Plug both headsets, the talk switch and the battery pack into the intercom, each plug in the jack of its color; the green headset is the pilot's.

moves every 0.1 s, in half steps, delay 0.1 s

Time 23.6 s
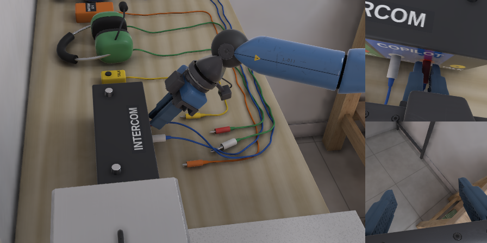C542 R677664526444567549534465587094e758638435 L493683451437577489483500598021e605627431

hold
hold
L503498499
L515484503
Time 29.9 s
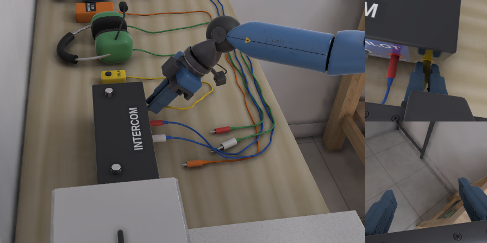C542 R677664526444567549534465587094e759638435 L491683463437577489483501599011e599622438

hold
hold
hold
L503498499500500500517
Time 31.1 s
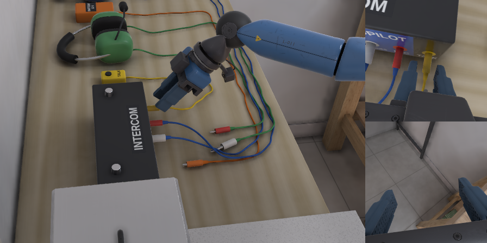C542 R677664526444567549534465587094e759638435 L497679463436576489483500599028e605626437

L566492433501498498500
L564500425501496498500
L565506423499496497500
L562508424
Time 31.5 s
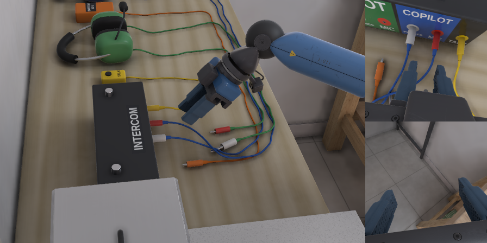C542 R677664526444567549534465587094e758638435 L511677448437577488481500598028e621634428

L557506432501498498500
L551504440501496498500
L539502456
L523502472
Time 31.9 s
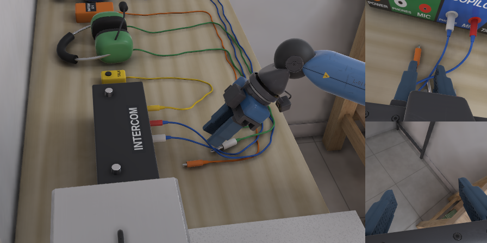C542 R677664526444567549534465587094e758638435 L524679434439578487479500598028e635638420

L509502487
hold
L499500502
hold
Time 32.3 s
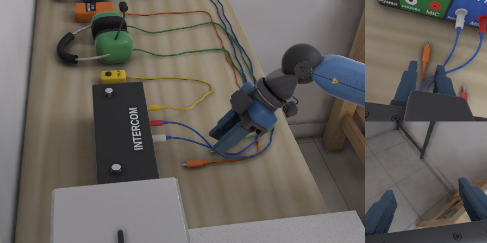C542 R677664526444567549534465587094e758638435 L526679432438578487479500598028e639638419

L498502499
L488516497
L476530496498500499500
L470534495
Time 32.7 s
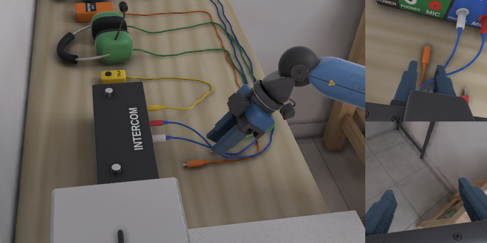C542 R677664526444567549534465587094e758638435 L524681432439578487479500598028e638638419

L470534495
L474530495
L481522497
L485518497
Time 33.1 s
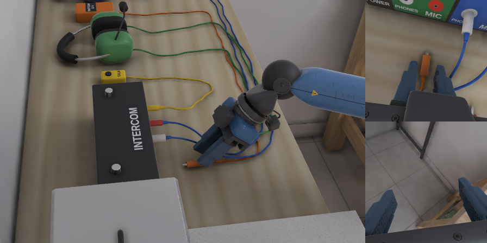C542 R677664526444567549534465587094e758638435 L518689431439578486479501598028e632637420

L488518497
L492512497
hold
hold
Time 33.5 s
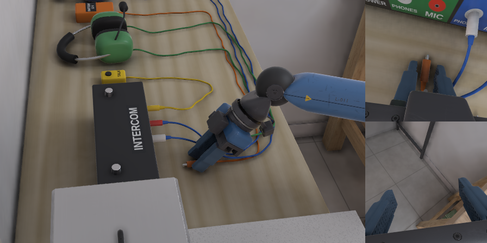C542 R677664526444567549534465587094e758638435 L515692430439578486479501598028e629637421

hold
L500500500500498500472
hold
hold
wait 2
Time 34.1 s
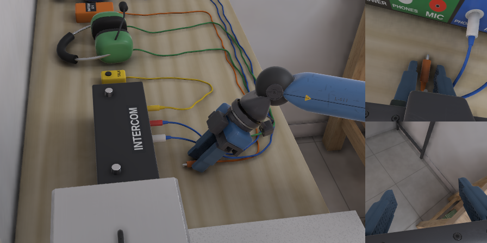C542 R677664526444567549534465587094e758638435 L515692430439578486478501598028e629637421

hold
hold
hold
L498486499
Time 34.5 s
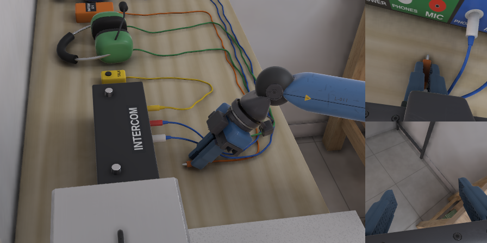C542 R677664526444567549534465587094e758638435 L515692430439578486478501598011e629637421

L499464497
L495456478500502500500
L489462445
L485476418500504500500
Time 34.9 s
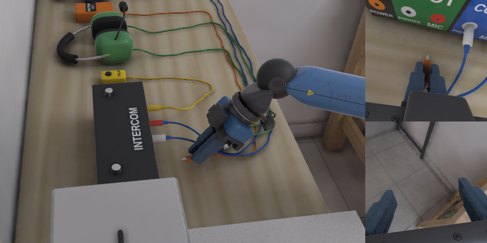C542 R677664526444567549534465587094e758638435 L515685427439578486479501598011e629637420

L483488407500504500500
L481496416500504500500
L483500436
L482502455499502502500
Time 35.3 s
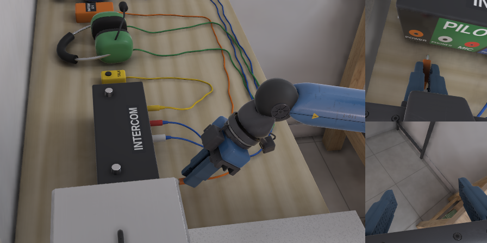C542 R677664526444567549534465587094e758638435 L511682408439578489482500598011e627637417

L479504474
L480502487
hold
L498500499
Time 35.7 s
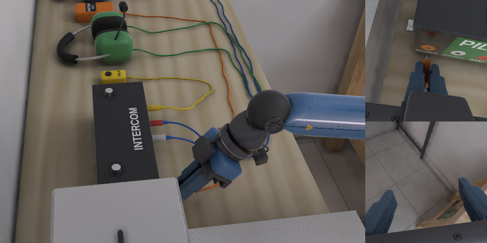C542 R677664526444567549534465587094e758638435 L507683403438578489483501599011e623635415

hold
hold
L494500498501500498500
L488500497
L484500494501500498500
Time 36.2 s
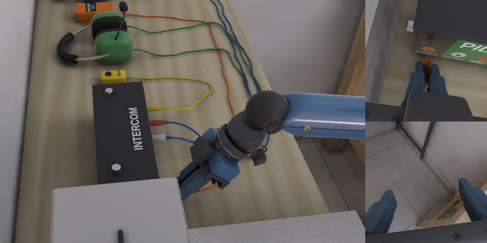C542 R677664526444567549534465587094e758638435 L506683403438578489483500599011e622635415

L483500496
L481498497
L479498496
L474500495
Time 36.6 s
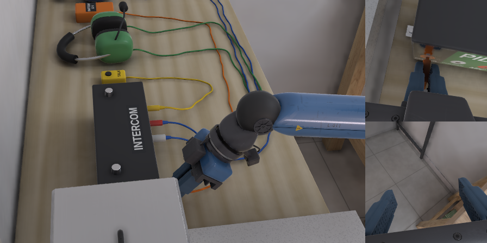C542 R677664526444567549534465587094e758638435 L503683402440579490483500599011e618634414

L468500493
L472500496
hold
hold
L491498499
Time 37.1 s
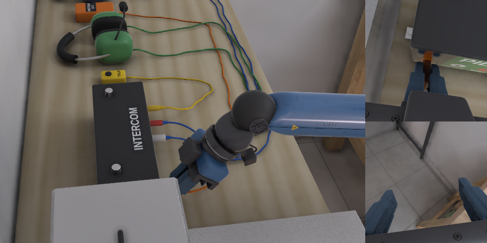C542 R678664526444566549534465587094e759638435 L502683402441580490483500599011e615633414

L503498499
L504498501
hold
L503498499
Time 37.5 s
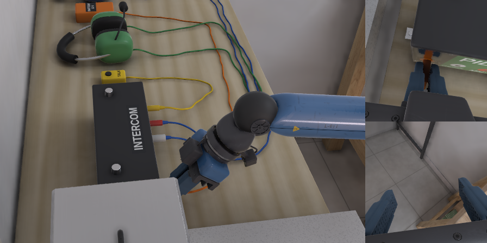C542 R676664526444567549534465587094e758638435 L502683402439579490483500599011e618634414

hold
L503498499500500500517
hold
hold
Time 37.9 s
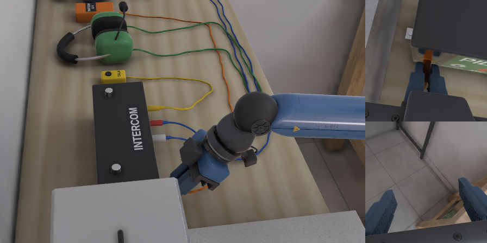C542 R677664526444567549534465587094e758638435 L502683402439579490483500599011e617634414

hold
hold
hold
L502498501
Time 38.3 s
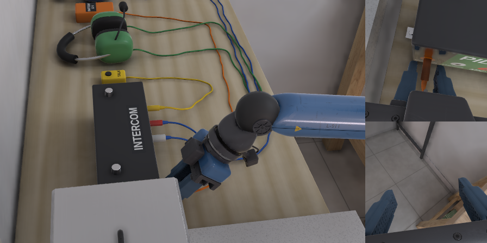C542 R677664526444567549534465587094e758638435 L503683402439579490483500599028e618634414

L514482504
L530468513
L545470537500498500500
L555480563499496502500
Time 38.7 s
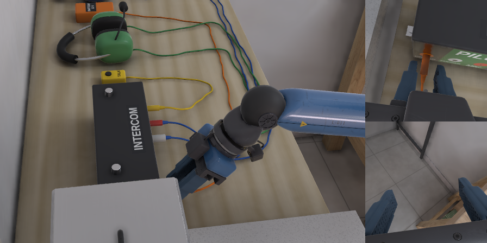C542 R677664526444567549534465587094e758638435 L506680403439579490483500599028e621635415

L558492579499496502500
L554500586500496500500
L551504586500494500500
L551504586500494500500
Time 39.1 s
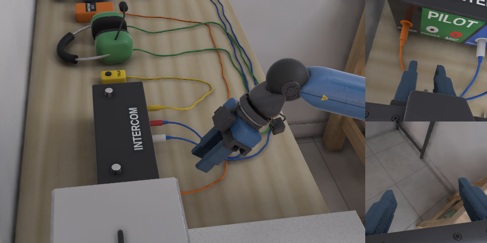C542 R677664526444567549534465587094e758638435 L518677419439578487480500598028e633638418

L552504587500496500500
L552504587500496500500
L552504587502494501500
L552502585
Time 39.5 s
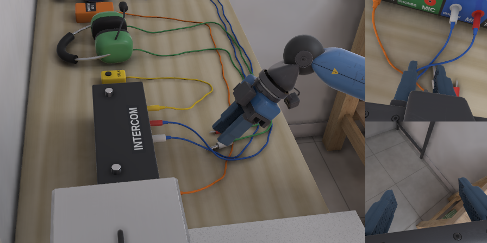C542 R677664526444567549534465587094e758638435 L529678439439578484476501597028e639638420

L546502576500496500500
L537504563
L525502545501498498500
L516500527
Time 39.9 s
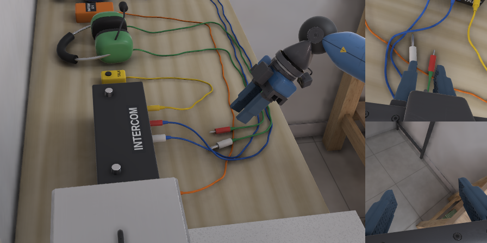C542 R677664526444567549534465587094e758638435 L539678455439577482472500596028e641638421

L507500512
hold
hold
L482512495500500500491
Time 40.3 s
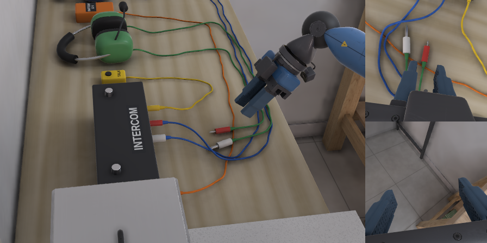C542 R677664526444567549534465587094e758638435 L541679459440578482472500596028e641638422

L463524490500502500500
L459530490500504500500
L463530490
L477530492
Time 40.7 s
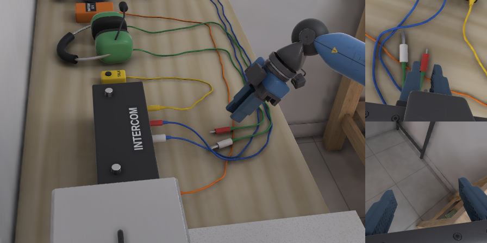C542 R677664526444567549534465587094e758638435 L535683458440578483473500596019e637638424

L488528497
L496526499
L498524499
L498516499
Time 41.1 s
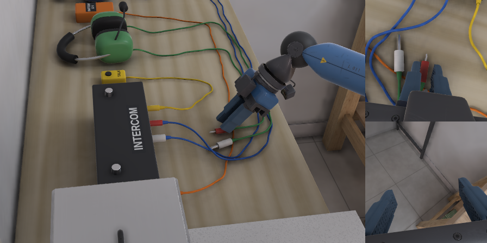C542 R677664526444567549534465587094e758638435 L531690456440578483473500596019e635638425

hold
hold
L500500500500500500481
hold
hold
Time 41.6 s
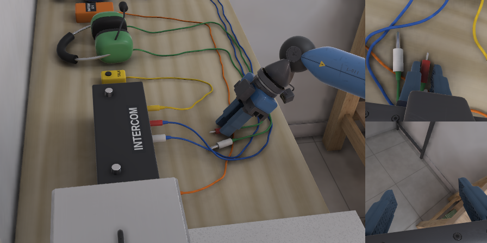C542 R677664526444567549534465587094e758638435 L531692456439578483474500596019e635638425

hold
hold
hold
L500496500
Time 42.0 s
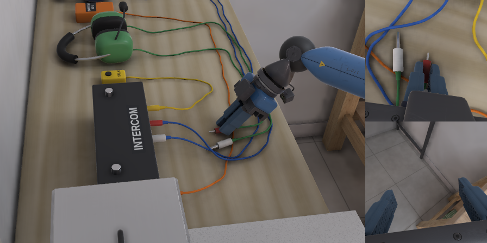C542 R677664526444567549534465587094e758638435 L531692456439578483474500596012e635638425

L500476500
L498450496
L487434484500502500500
L473432468500504500500
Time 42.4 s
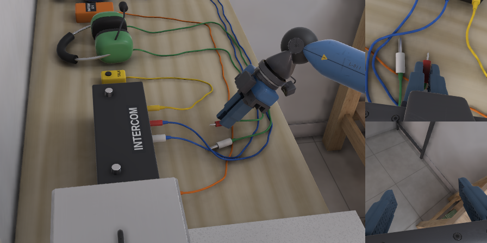C542 R677664526444567549534465587094e758638435 L531684456439578484474500597012e635638425

L454456446500506500500
L438486428499506502500
L430500420501506503500
L434500423501506503500
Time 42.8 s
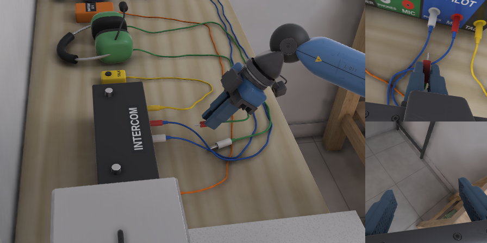C542 R677664526444567549534465587094e758638435 L520677443438578486478500598012e631637423

L444502432499506502500
L453504447499506502500
L466510465
L474520481
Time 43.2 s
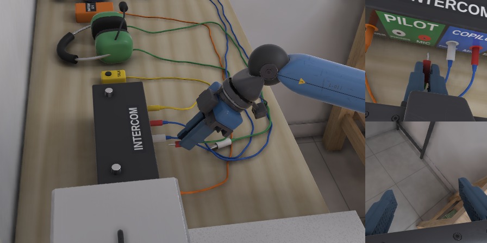C542 R677664526444567549534465587094e758638435 L508678429437577489483500598012e624636421

L481526492
L485526497
L491516499
hold
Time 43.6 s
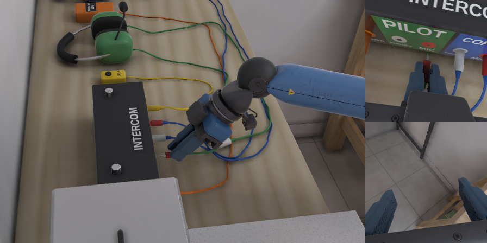C542 R677664526444567549534465587094e758638435 L504683427437577489483500598012e620634421

hold
hold
hold
hold
L495498497
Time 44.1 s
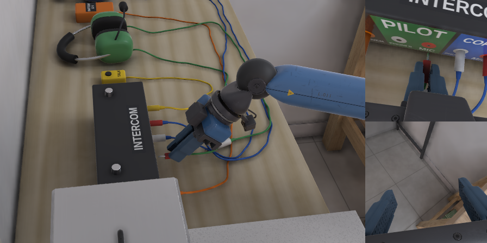C542 R677664526444567549534465587094e758638435 L504683427437577489483500598012e620634421

L487498494
L482498495
L482498495
L479498496
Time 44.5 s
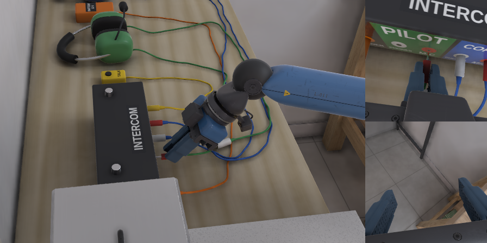C542 R677664526444567549534465587094e758638435 L501683427437577489483500598012e617634421

L476498496
L474498495
L470500495499502502500
L474500495
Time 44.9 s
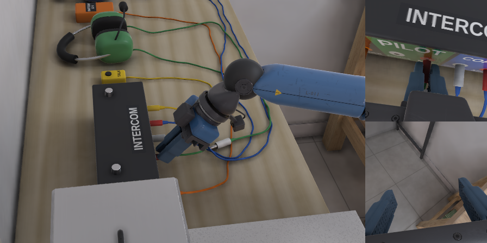C542 R677664526444567549534465587094e759638435 L498683426438577489483500598012e613632422

L478498497499500504500
hold
hold
L491498499
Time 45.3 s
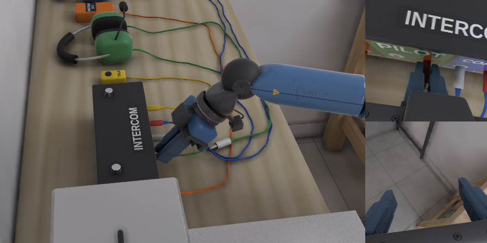C542 R678664526444566549534465587094e759638435 L497683426438578489483500599012e612631422

L502498501
L504498501
hold
hold
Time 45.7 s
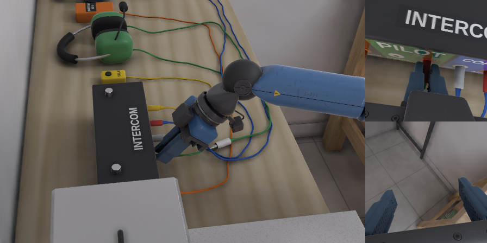C542 R676664526444567549534465587094e758638435 L498683426437577489483500599012e614632421

L503498499
hold
L503498499500500500517
hold
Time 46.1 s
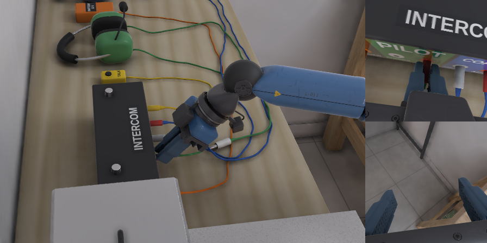C542 R677664526444567549534465587094e758638435 L498683426437577489483500599012e614632421

hold
L504498501
hold
hold
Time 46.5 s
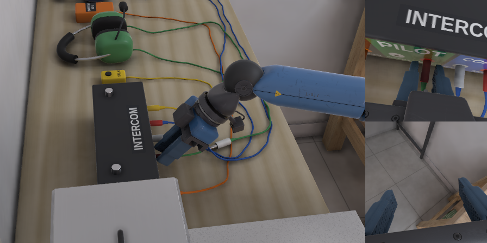C542 R677664526444567549534465587094e758638435 L498683426437577489483500599029e614632421

L509490501
L524474504
L543468514500496500500
L567476530500488500500
